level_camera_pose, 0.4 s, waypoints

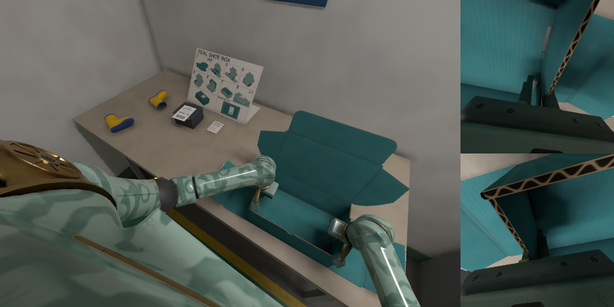R 360 652 185, 15 96 25, -86 0 52, 3. L 115 649 345, 11 98 18, -86 0 51, 18. Base. Head 35 50. Camera 1456, 0 77 64, 100 0 0
R590663296515596525414500552003 L529662336511598518414500551018 B500500500 E500500

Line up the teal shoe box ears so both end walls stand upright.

R590664296516595526415500552004 L531652341508599515414500551018
